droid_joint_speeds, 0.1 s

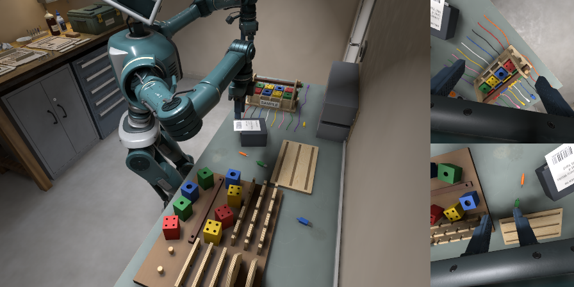R joints 125 73 -105 124 -71 100 -98, 339 -302 1106, 0 0 -100, 51 86 0, 35. L joints 110 28 -86 88 -73 103 -118, 468 110 1163, 0 0 -100, 0 100 0, 110. Torso joints 424. Base. Camera 149 -1024 1599, 11 76 -65, 99 -17 -3

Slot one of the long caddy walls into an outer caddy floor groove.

[-0.08, 0.42, -0.07, 0.09, -0.33, 0.03, 0.46, 0.82, 0.00, 0.00, 0.00, 0.00, 0.00, 0.00, 0.00, 0.00, 0.000, 0.000, 0.000, 0.00]
